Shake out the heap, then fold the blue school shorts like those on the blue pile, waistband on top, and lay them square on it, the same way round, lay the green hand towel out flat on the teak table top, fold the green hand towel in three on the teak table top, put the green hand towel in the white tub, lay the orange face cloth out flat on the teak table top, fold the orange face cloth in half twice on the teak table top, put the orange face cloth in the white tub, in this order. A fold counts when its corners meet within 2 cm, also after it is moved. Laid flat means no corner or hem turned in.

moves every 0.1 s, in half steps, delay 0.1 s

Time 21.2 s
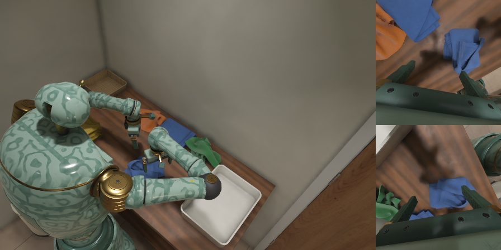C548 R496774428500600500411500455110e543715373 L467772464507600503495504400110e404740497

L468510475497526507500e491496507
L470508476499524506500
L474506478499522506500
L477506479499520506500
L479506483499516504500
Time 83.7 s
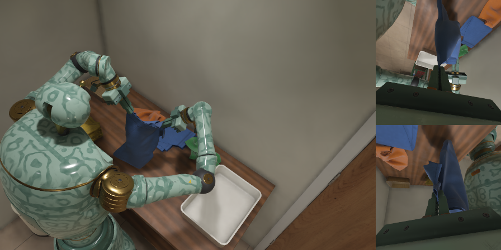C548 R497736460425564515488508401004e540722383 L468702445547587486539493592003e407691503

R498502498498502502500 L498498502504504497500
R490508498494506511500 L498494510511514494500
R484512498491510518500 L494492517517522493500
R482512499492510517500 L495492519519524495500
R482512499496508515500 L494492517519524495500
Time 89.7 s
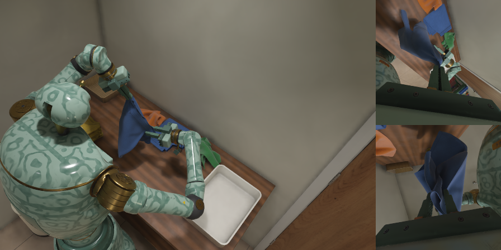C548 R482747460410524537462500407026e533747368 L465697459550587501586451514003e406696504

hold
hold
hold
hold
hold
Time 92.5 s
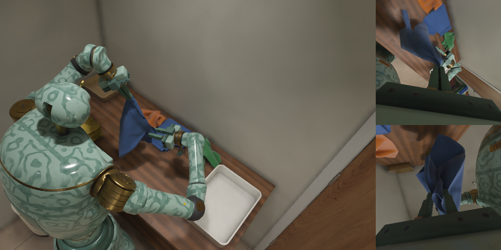C548 R485748459410524537462501407026e533746367 L465697459550587501586451514003e406696504

hold
hold
hold
hold
hold
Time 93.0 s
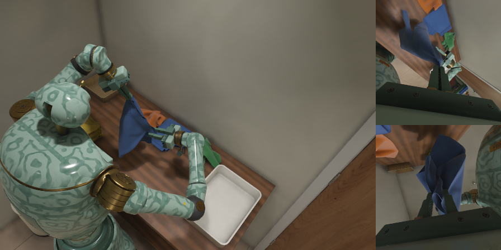C548 R485748459410524537462501407026e533746367 L465697459550587501586451514003e406696504

hold
hold
hold
hold
hold
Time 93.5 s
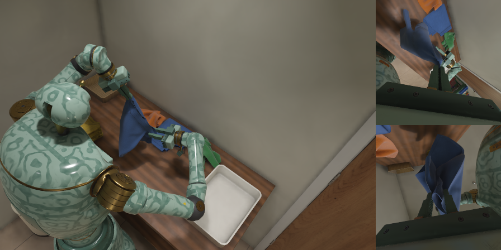C548 R485748459410524537462501407026e533746367 L465697459550587501586451514003e406696504

hold
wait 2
R500500498500500500490
R500500498500500500490
R498500498500500500497
R498498500
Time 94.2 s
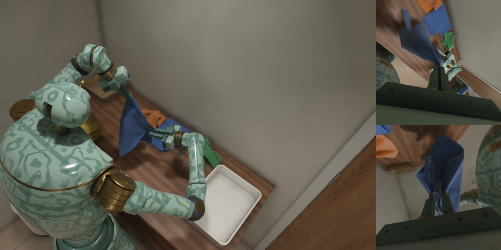C548 R485748458410524537462500407016e533746366 L465697459550587501586451514003e406696504

hold
hold
R500500498500500500493
R500500498500500500493
hold
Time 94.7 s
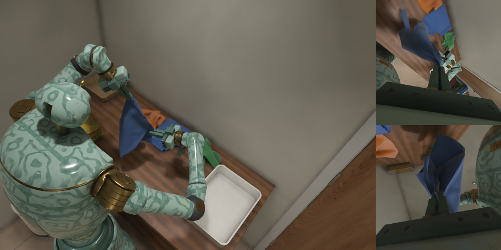C548 R485748458410524537462500407004e533746366 L465697459550587501586451514003e406696504

hold
hold
hold
hold
hold
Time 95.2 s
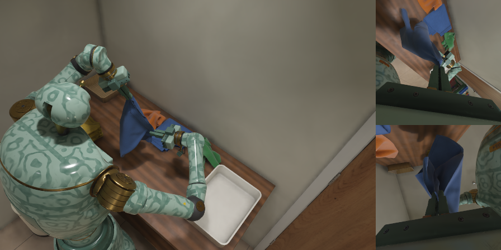C548 R485748458410524537462500407004e533746366 L465697459550587501586451514003e406696504

hold
hold
hold
hold
hold
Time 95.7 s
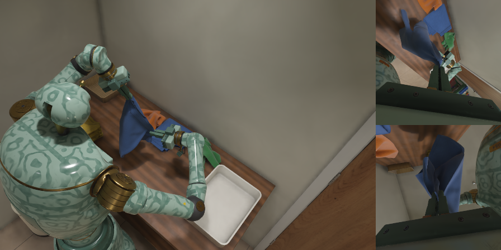C548 R485748458410524537462500407004e533746366 L465697459550587501586451514003e406696504

hold
hold
hold
hold
hold
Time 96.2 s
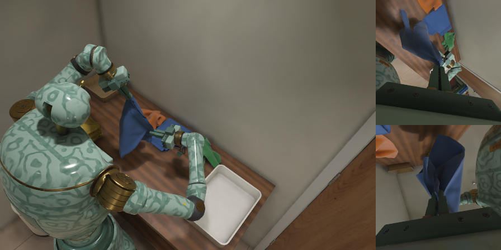C548 R485748458410524537462500407004e533746366 L465697459550587501586451514003e406696504

hold
hold
hold
hold
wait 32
R502496500499498496500 L499498496498494500500
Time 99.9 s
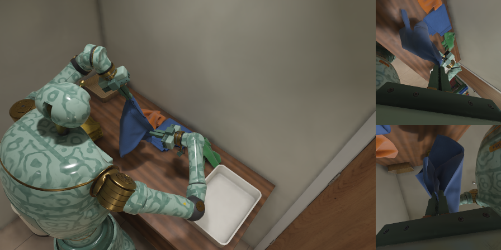C548 R485748458410524537462500407004e533746366 L465697459550587501586451514003e406696504

R504496499497498494500 L499500494494490501500
R506496499497496494500 L499500494490488500500
R508496499499496492500 L499502494488486500500
R508492501499496492500 L499502492488486502500
R508492499497496492500 L500502490488486502500
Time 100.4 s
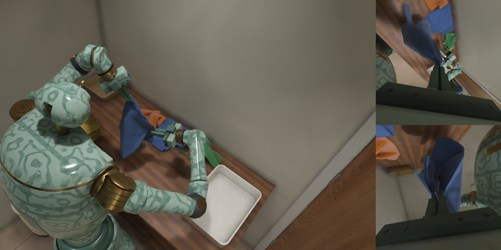C548 R487747458411530533465501406004e535743369 L465698458549587499584453529003e406695504

R508492499497494492500 L500500490488484500500
R508492499497494492500 L500500490488482500500
R508492501499494490500 L500502490486482502500
R510490500499494490500 L500502488486482502500
R510490500497494490500 L500502488484480500500
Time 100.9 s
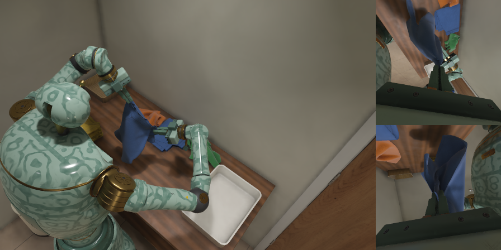C548 R490745459412538528470501405004e537739372 L466698455548588496578459547003e405693504

R510488499496494488500 L500502488484480500500
R510488499496494488500 L500504488484480502500
R512488500497494490500 L502504486484478502500
R512488500499494490500 L502502484484476500500
R510486500498494488500 L502502484482478501500
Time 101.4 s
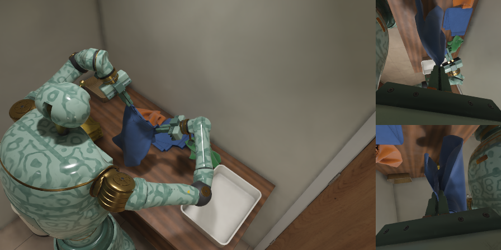C548 R493742459415548522476501403004e538733376 L467700452548587493566469568003e405692504

R510484500496494486500 L502504484482478501500e508506497
R512484502496492486500 L502504484482476503500e504502499
R512484502498492486500 L503504481480476503500
R512484500502492486500 L503504481480476503500
R514482502508490485500 L503504479480476503500
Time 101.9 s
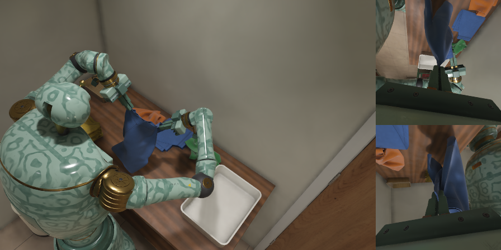C548 R497738459420559515483502401004e540725381 L467701447548587488550484585003e406692504

R515480504513490482500 L503504477481476505500
R515478504515490480500 L504506475481476505500
R517478504515490480500 L506506475481476505500
R519476503515490480500 L506506475481476507500
R517476504513490480500 L507504477483476507500
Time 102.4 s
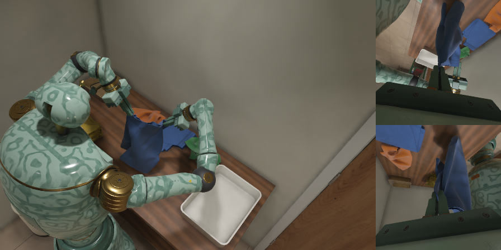C548 R501732460431570516494517402004e540719384 L469703441546587483529503596003e408690502

R509486503508494487500 L502502484488486504500
hold
hold
L500498500
R500498498
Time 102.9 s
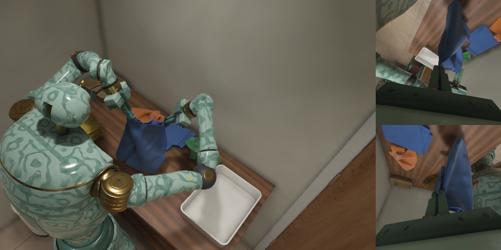C548 R503730461435574517498521402004e540718384 L470703439546587482522508597003e408689502

hold
R502494500504498497500 L499500494498494500500
R508486501509494491500 L504504485490484501500
R514478502512490484500 L507506477482478503500
R514474502515490480500 L506504473479476505500
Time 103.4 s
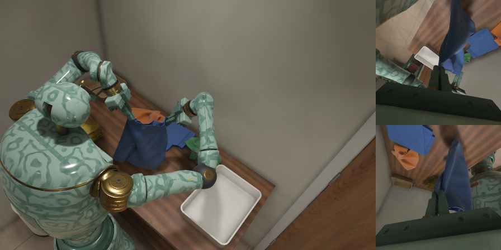C548 R505728461439577518504526404004e540715385 L471704436547586481512515598003e409688501

R512474502515490480500 L506504475481476505500
R510474502515490480500 L506504475481474505500
R508476501513490480500 L504504475481476507500
R506478499513488480500 L505504479481478507500e511504494
R504480497511486480500 L505504479481478507500
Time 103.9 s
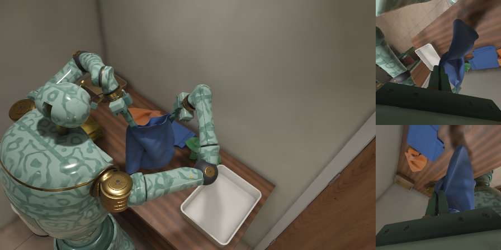C548 R507721461452585524520537409004e541711386 L472706429546585476489533594003e412688499

R502480498509486482500 L505504481483478507500
R502480498509484480500 L503502481483478507500
R500480498509484480500 L503502481483478509500
R500482498508484483500 L504502483485480508500
R502484498508486483500 L504502483485480508500
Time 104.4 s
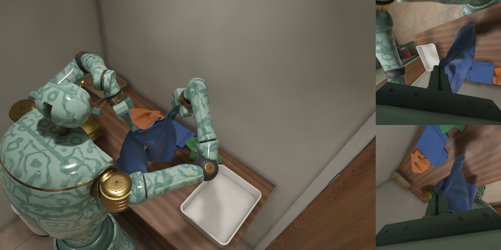C548 R508717461464590525539539417004e540706387 L474707425545585472468545583003e414686498

R502482498508486483500 L504502483485480508500
R502482498508486483500 L502502486485482506500
R500484500508486483500 L502502486485482506500
R500486500506488485500 L502502488487482506500
R500486500506488485500 L502500488487484506500
